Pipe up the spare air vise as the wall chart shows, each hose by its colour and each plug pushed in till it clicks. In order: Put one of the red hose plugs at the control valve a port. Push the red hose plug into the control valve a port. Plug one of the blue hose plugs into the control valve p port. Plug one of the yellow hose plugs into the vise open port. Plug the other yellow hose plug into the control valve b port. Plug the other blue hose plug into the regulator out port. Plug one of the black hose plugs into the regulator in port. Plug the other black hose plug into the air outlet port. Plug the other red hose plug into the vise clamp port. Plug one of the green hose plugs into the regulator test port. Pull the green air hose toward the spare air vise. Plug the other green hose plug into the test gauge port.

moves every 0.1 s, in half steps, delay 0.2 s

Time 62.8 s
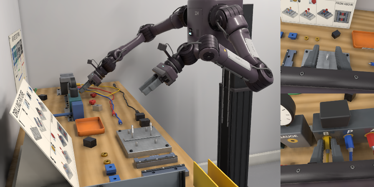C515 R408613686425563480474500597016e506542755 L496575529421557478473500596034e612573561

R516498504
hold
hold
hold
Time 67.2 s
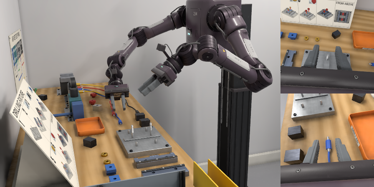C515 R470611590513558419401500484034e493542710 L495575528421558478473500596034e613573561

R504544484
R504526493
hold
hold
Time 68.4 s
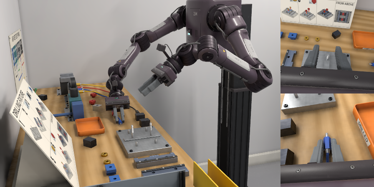C515 R470623585514558420402500483016e497548700 L495575528421558478473500596034e613573561

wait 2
R503466506
R503432508500502500500
R503410517500508500500
R506410525500514500500
R505418535500524500500
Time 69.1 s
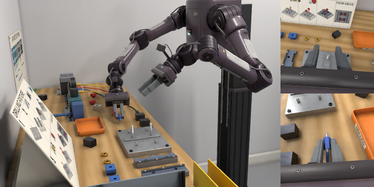C515 R470616585513558420401500484015e495545704 L495575528421558478473500596034e613573561

R506432542500532500500
R506448551500536500500
R505462558500536500500
R499474561500538500500
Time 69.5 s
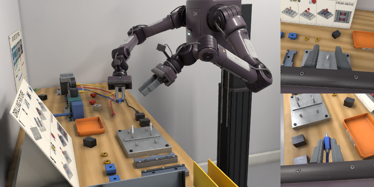C515 R471599592499558419400500501015e492540720 L495575528421558478473500596034e613573561

R491480561500538500500
R481486560500536500500
R473494560500536500500
R465498556500536500500
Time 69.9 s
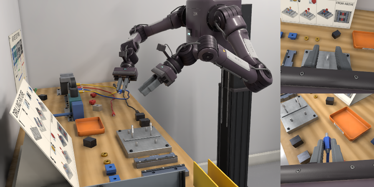C515 R470593605476558423404500530015e495540734 L495575528421558478473500596034e613573561

R460502553500536500500
R457504550499538501500
R453506549499538501500
R453508546500538500500
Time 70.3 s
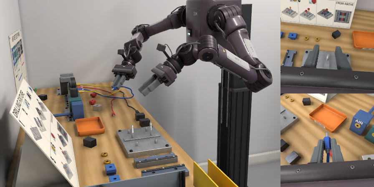C515 R463592617456559432416500554015e498541741 L495575528421558478473500596034e613573561

R450510546500538500500
R450514546501536501500
R448520545501536501500
R448526542500538500500
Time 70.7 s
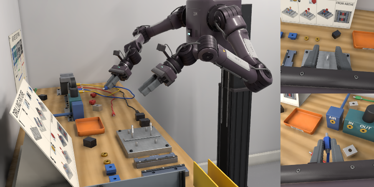C515 R452594627438558447435500576015e499543743 L495575528421558478473500596034e613573561

R445532539500538500500
R445542533500536500500
R448550528500534500500
R459552516499522501500
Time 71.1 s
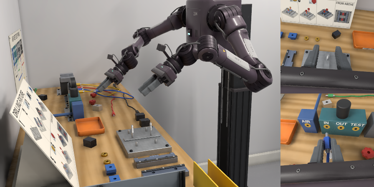C515 R440600636426558467459500591015e499547739 L495575528421558478473500596034e613573561

R472546506
R486526503
hold
hold
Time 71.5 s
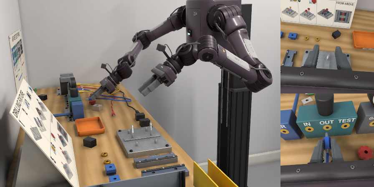C515 R430611639421558479475500597015e499550732 L495575528421558478473500596034e613573561

hold
hold
hold
hold
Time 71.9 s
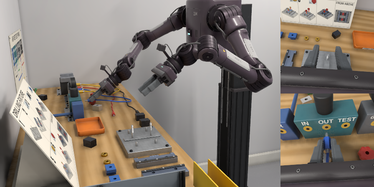C515 R429612639421558479474500597015e498550732 L495575528421558478473500596034e613573561

R499498501
R490500499501500499500
R479502496
R473500496
R475498498
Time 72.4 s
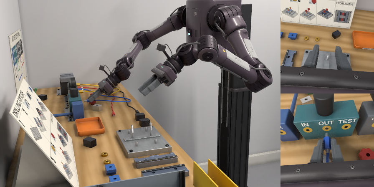C515 R428613638422559479474500597015e498550731 L495575528421558478473500596034e613573561

R476498496
R474498495
R467496493
R465496493499502499500
